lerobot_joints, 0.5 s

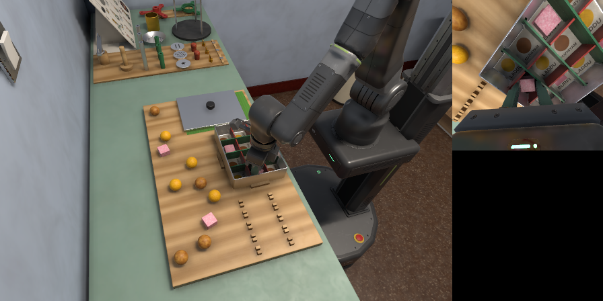R joints -21 36 103 0 41 64, 465 85 55, 0 0 -100, -69 -73 0, 35. Torso joints 427. Base. Camera 721 536 749, -21 -61 -77, -96 28 3
{"j1.pos": -20.7, "j2.pos": 35.9, "j3.pos": 103.5, "j4.pos": 0.4, "j5.pos": 40.5, "j6.pos": 63.9, "grip.pos": 32, "t1.pos": 427.2, "forward.pos": 0.0, "left.pos": 0.0, "turn_left.pos": 0.0}

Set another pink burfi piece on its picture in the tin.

{"j1.pos": -20.7, "j2.pos": 35.5, "j3.pos": 103.2, "j4.pos": 0.4, "j5.pos": 41.3, "j6.pos": 63.9, "grip.pos": 18, "t1.pos": 427.3, "forward.pos": -0.1, "left.pos": 0.0, "turn_left.pos": 0.0}
